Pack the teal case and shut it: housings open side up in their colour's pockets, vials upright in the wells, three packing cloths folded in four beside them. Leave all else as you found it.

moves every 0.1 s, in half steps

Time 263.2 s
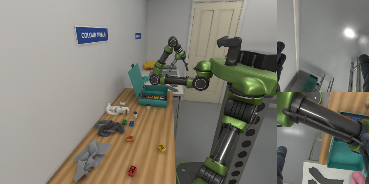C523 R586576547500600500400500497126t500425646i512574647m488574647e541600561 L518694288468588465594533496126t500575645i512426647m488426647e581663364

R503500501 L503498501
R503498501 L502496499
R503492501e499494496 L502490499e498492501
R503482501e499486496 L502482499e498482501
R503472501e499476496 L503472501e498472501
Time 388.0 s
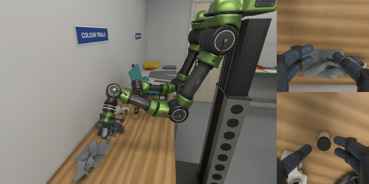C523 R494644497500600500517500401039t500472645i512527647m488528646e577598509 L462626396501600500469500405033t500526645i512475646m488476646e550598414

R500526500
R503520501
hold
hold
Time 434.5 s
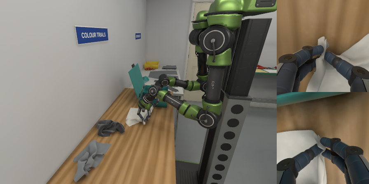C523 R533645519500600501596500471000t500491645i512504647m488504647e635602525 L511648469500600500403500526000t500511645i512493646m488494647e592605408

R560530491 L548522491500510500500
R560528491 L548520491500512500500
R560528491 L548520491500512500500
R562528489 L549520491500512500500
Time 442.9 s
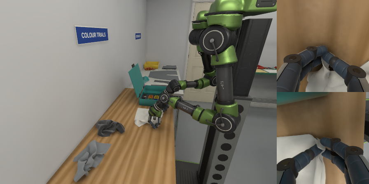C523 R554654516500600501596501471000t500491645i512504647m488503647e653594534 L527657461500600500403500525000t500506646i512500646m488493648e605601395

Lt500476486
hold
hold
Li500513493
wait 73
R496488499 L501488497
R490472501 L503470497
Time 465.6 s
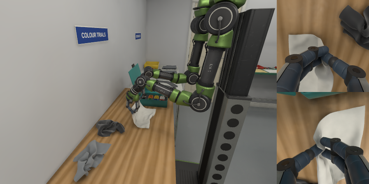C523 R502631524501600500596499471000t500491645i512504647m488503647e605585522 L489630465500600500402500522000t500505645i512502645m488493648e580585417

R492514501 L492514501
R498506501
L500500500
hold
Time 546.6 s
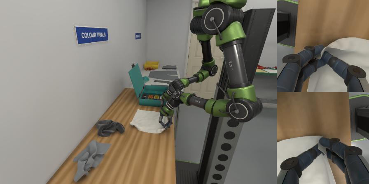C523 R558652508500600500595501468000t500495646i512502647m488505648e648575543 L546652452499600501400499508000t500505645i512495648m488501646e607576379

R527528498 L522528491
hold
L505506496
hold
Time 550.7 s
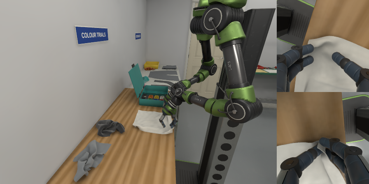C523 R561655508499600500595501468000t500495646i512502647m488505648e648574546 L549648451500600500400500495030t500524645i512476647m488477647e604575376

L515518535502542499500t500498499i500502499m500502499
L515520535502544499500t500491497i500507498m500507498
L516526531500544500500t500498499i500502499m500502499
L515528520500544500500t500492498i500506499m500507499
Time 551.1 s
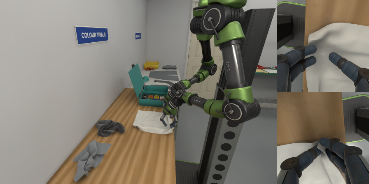C523 R561655508499600500595501468000t500495646i512502647m488505648e648574546 L551652457500600500402500521019t500518644i512481645m488482646e602576376

L511528501500536500500t500502502i500499501m500499501
L505522484502526499500t500498500i500502500m500502500
L500514468502514499500t500504502i500498501m500497501
L497508459
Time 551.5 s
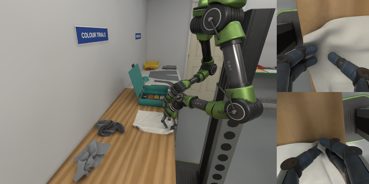C523 R561655508500600500595500468000t500495646i512502647m488505648e648574546 L552656456500600500407500537017t500517644i512482646m488484646e605574375

L494502456
L494502456
L492500463
L495500470
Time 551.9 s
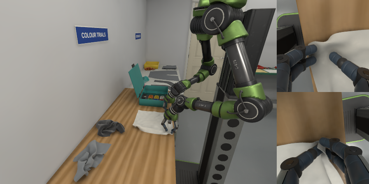C523 R561655507499600500595501468000t500495646i512502647m488505648e648574546 L551656448501600500408500538021t500520645i512481646m488482646e613572374

L496498482
hold
hold
hold
hold
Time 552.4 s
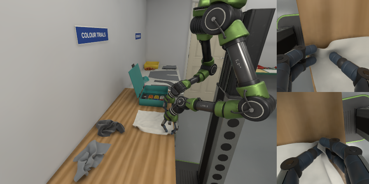C523 R561655508499600500595501468000t500495646i512502647m488505648e648574546 L551656446500600500408500538021t500520645i512481646m488482646e615571374

hold
hold
L498502501
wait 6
L500500494
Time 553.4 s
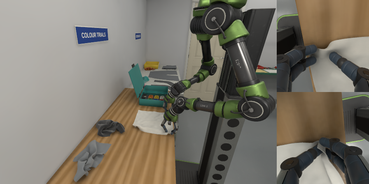C523 R561655508499600500595501468000t500495646i512502647m488505648e648574546 L551656446500600500408500538021t500520645i512481646m488482646e615571374

L499502490
L498504488
L498508492
L498506494m500499500
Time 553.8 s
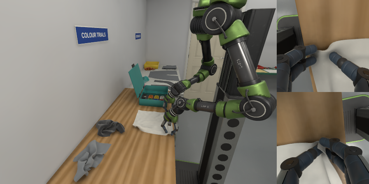C523 R561655508499600500595501468000t500495646i512502647m488505648e648574546 L550657444500600500408500538021t500520645i512481646m488482646e617570375

hold
hold
Lm500498501
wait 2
Lt500495500i500504500m500503501
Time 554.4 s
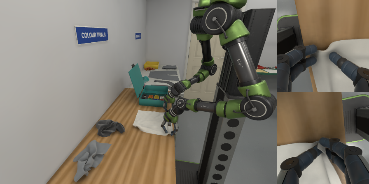C523 R561655508499600500595501468000t500495646i512502647m488505648e648574546 L550657444500600501408500538021t500520645i512481646m488482646e618570375

hold
hold
Lt500495500i500504500m500504500
Lt500495500i500504500m500504500
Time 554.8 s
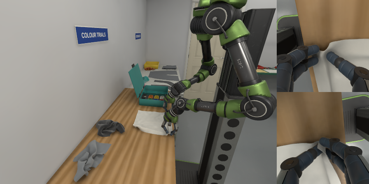C523 R561655507499600500595501468000t500495646i512502647m488505648e648574546 L550657444500600501408500538011t500514645i512486646m488486646e618570375

Lt500495500i500504500
Lt500495500i500504500m500503501
Lt500495500i500504500m500503501
Lt500495500i500504500m500504500
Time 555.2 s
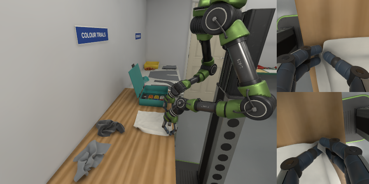C523 R561655507499600500595501468000t500495646i512502647m488505648e648574546 L550657444500600501408500538002t500509646i512490646m488490646e618570375

Lt500495500i500504500m500504500
Lt500495500i500505500m500504500
Lt500499499i500505500m500505500
Lt500500499i500506499m500502500
Li500508499m500500499
Lm500499500
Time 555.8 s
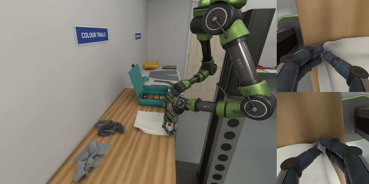C523 R562655507499600500595501468000t500495646i512502647m488505648e648574546 L550657444500600501408500538000t500510646i512494648m488492646e618570375

Lt500494498i500505498m500504499
Lt500486493i500510494m500511496
Lt500479489i500516491m500516493
Lt500477487i500517490m500517492
Lt500478488
Li500517491
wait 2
R496488501 L492490502498496501500
R495474504 L485472507498490501500
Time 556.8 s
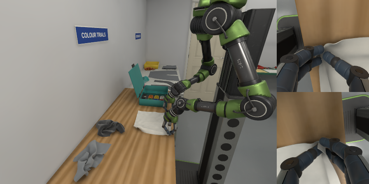C523 R561655507499600500595501468000t500495646i512502647m488505648e648574545 L550657444500600500407500538000t500508645i512494647m488492646e618570375

R487456506 L471448514500482500500
R480442509 L462430518500476500500
R470432510 L452420520500480500500
R459428511 L445420518
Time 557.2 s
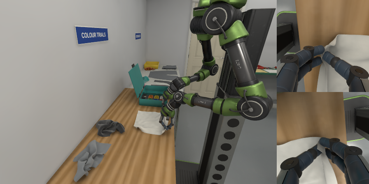C523 R558646509500600500595500468000t500495646i512502647m488505648e650574543 L544646447500600500404500527000t500508645i512495646m488493646e617572379

R447428513 L438422516
R437426514 L433426515
R427426515 L431428514
R423426516 L429428514
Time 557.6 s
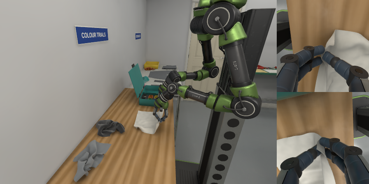C523 R548634511499600500595500468000t500495646i512502647m488505648e646577535 L533633449500600500403500525000t500508645i512495646m488493646e615577388

R423428516 L429428514501500502500
R428426517 L431428514501500504500
R431426516 L433428513502500508500
R433424515 L433426513506500511500
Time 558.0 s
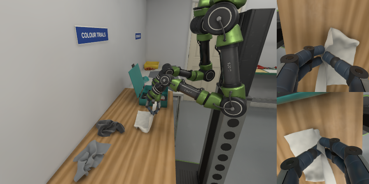C523 R535621514500600500595500468000t500495646i512502647m488505648e635582528 L521621452498600501403498525000t500508645i512495646m488493646e609581398

R433424515 L435424514507500515500
R433424515 L435424514507500517500
R433424515 L435426514507500517500
R433426515 L435426514507500517500
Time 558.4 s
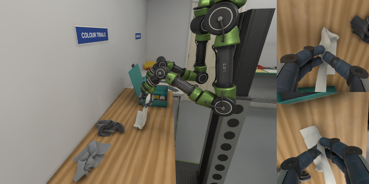C523 R525610516500600500595500468000t500495646i512502647m488505648e620585523 L511610454491599505404490525000t500508645i512495646m488493646e601583404

R433428515 L435428514507500517500
R435430514 L437430512508500518500
R435432514 L439432513510500524500
R437434514 L439436513512500530500
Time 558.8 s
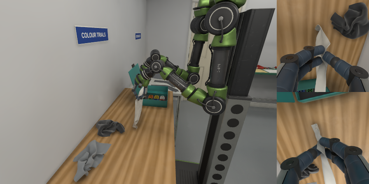C523 R512596519500600500595500468000t500495646i512502647m488505648e603585521 L498596457479597510406477524000t500508645i512495646m488493646e594585410

R437436514 L441438513515500533500
R437436514 L441438513515500535500
R435438514 L440440511516498537500
R437442514 L440442511514498538500
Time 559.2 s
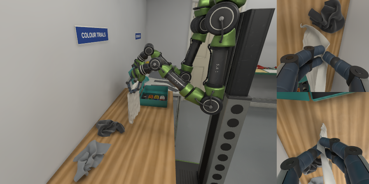C523 R501586522500600500595500468000t500495646i512502647m488505648e586582520 L487586460461590518412458521000t500508645i512495646m488493646e591585411

R447452513 L449454510512500532500
R461462510 L461464510510500524500
R478476505 L479478507507500515500
R492488502
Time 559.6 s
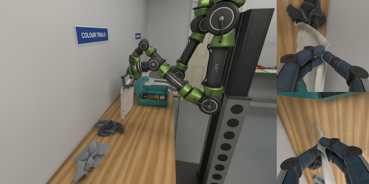C523 R492579523500600500595500468000t500495646i512502647m488505648e575579520 L478579462448582523420443518000t500508645i512495646m488493646e590585412

L502496499
hold
hold
hold
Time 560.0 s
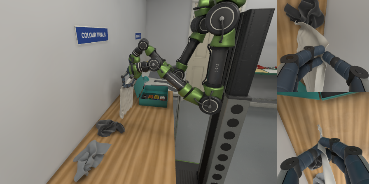C523 R492578523500600500595500468000t500495646i512502647m488505648e575578520 L478578462447581524420442518000t500508645i512495646m488493646e590585412

hold
hold
R503500501
L504498499
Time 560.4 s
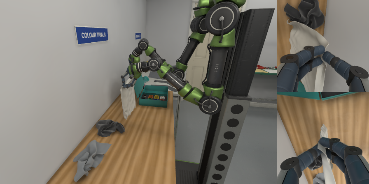C523 R492578524500600500595500468000t500495646i512502647m488505648e575578520 L478579462447581524420442518000t500508645i512495646m488493646e590585412

hold
R503498501
hold
hold
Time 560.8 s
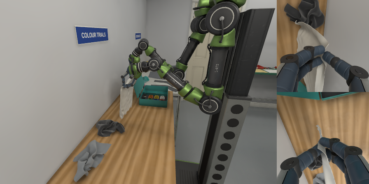C523 R492578524500600500595500468000t500495646i512502647m488505648e575578520 L478578461447581524420442518000t500508645i512495646m488493646e590585412

hold
hold
hold
hold
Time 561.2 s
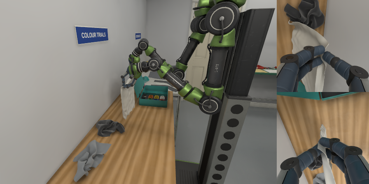C523 R492578524500600500595500468000t500495646i512502647m488505648e575578520 L478579461447581524420442518000t500508645i512495646m488493646e590585412

hold
hold
hold
hold
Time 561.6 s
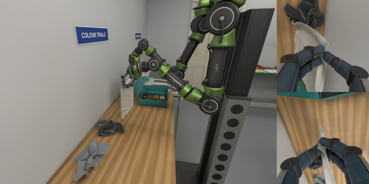C523 R492578524500600500595500468000t500495646i512502647m488505648e575578520 L478579461447581524420442518000t500508645i512495646m488493646e590585412

hold
hold
hold
hold
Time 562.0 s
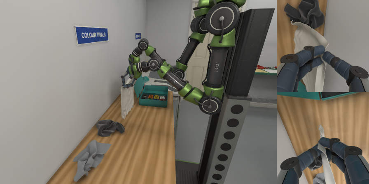C523 R492578524500600500595500468000t500495646i512502647m488505648e575578520 L478579461447581524420442518000t500508645i512495646m488493646e590585412

hold
hold
hold
hold
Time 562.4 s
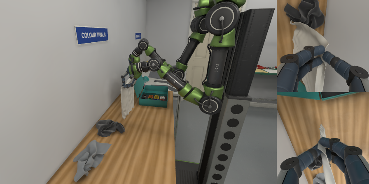C523 R492578524500600500595500468000t500495646i512502647m488505648e575578520 L478579461447581524420442518000t500508645i512495646m488493646e590585412

hold
hold
hold
hold
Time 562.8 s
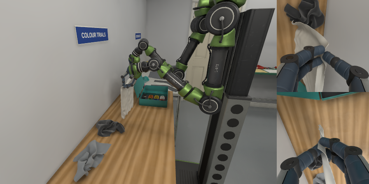C523 R492578524500600500595500468000t500495646i512502647m488505648e575578520 L478579461447581524420442518000t500508645i512495646m488493646e590585412

hold
hold
hold
hold
hold
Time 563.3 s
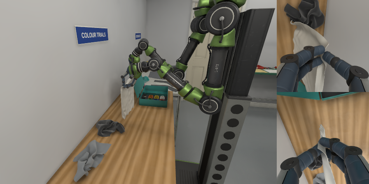C523 R492578524500600500595500468000t500495646i512502647m488505648e575578520 L478579461447581524420442518000t500508645i512495646m488493646e590585412

hold
hold
hold
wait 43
L502500499498498494500
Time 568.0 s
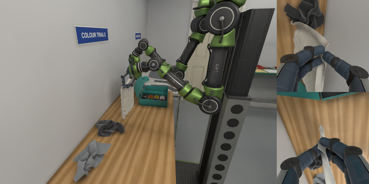C523 R492578524500600500595500468000t500495646i512502647m488505648e575578520 L478579461447581524420442518000t500508645i512495646m488493646e590585412

R504502499 L502502499494498487500
R504506499 L501504502491496478500
R504510501 L501508502488494470500
R504514501 L501510502487494464500
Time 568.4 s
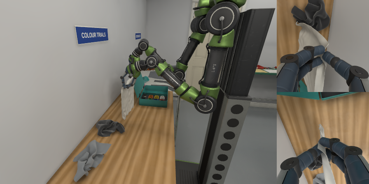C523 R492579524500600500595500468000t500495646i512502647m488505648e576579520 L478580462455587519414452518000t500508645i512495646m488493646e584585415

R506518500 L503514501485494461500
R508520499 L504516501485494461500
R510522499 L506520500485492461500
R510524499 L508522498486492462500
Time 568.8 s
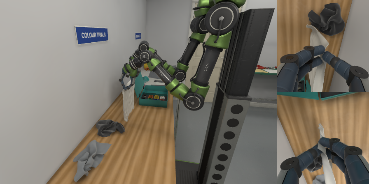C523 R493583524500600500595500468000t500495646i512502647m488505648e579580520 L479583462476597510405474518000t500508645i512495646m488493646e572584421

R514524498 L510524497486492462500
R523526495 L522524495488494468500
R539530492 L537526492490496474500
R567534485 L567532485493498483500
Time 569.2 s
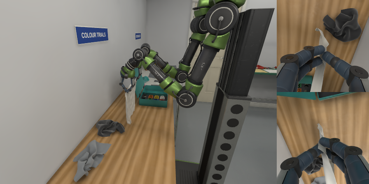C523 R496588523500600500595500468000t500495646i512502647m488505648e584582520 L482588461495600502401495515000t500508645i512495646m488493646e566583425

R592540479 L588540480496500489500
R600548479 L598550477498500494500
R595558480 L594558478
R582568482 L584568482
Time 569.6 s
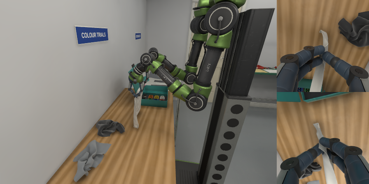C523 R512596519499600500595501468000t500495646i512502647m488505648e602585521 L497596457500600500401500515000t500508645i512495646m488493646e579585418

R577574484 L576574482
R574576483 L572576483
R575576485 L574576483
R577574484 L576574482
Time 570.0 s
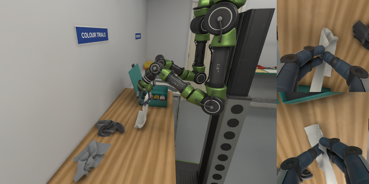C523 R524609516500600500595500468000t500495646i512502647m488505648e620585523 L510609455500600500401500515000t500508645i512495646m488493646e595585408

R579574483 L578574481
R579574483 L578574481
R577574484 L576576482
R575576485 L575576485
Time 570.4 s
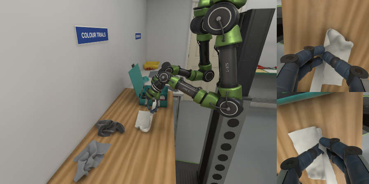C523 R536620514500600500595500468000t500495646i512502647m488505648e636581528 L522620452500600500401500515000t500508645i512495646m488493646e608581397

R573574485 L572574483
R561564487 L562564484
R547548489 L549548489
R527530493 L529528493
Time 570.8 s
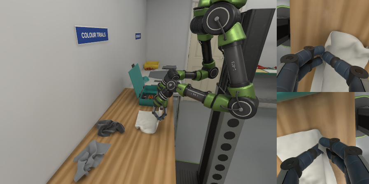C523 R548633511499600500595501468000t500495646i512502647m488505648e646577535 L534633449500600500401500515000t500508645i512495646m488493646e614577387

hold
L502504499
hold
hold
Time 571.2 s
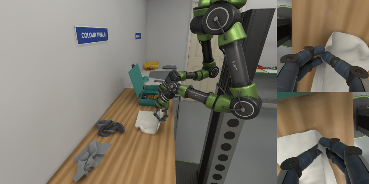C523 R550635511499600500595501468000t500495646i512502647m488505648e647577536 L536635449500600500401500515000t500508645i512495646m488493646e615576386

hold
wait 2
R492490502 L492490501
R480482502500498500500 L480482502500502500500
R464472505 L463472503
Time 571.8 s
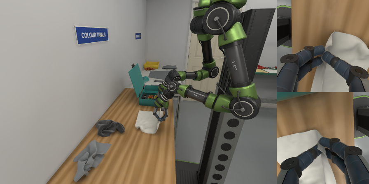C523 R549634511500600500595500468000t500495646i512502647m488505648e646577535 L535634449500600500401500515000t500508645i512495646m488493646e614576387

R452468507500496500500 L451468505500504500500
R444472509500496500500 L446472507500504500500
R442480510500496500500 L442482508500504500500
R442494510500496500500 L440496511
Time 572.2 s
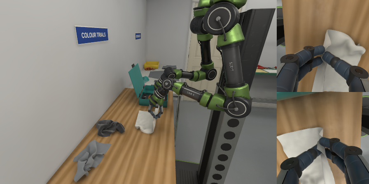C523 R540629512500600500596500470000t500495646i512502647m488505648e640580530 L526629450500600500402500518000t500508645i512495646m488493646e611580395

R440506511 L440506511500502500500
R441518513 L441518513
R441526513 L441526513
R444530514 L443532512
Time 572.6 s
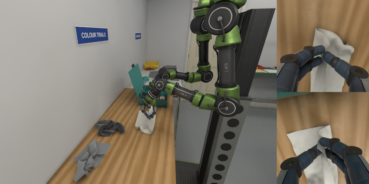C523 R531630514500600500596500472000t500495646i512502647m488505648e631583526 L517631452501600500402501518000t500508645i512495646m488493646e604583402

R445534513 L445534511
R449536512 L451536509
R453540511 L453538511
R457542510 L457542510
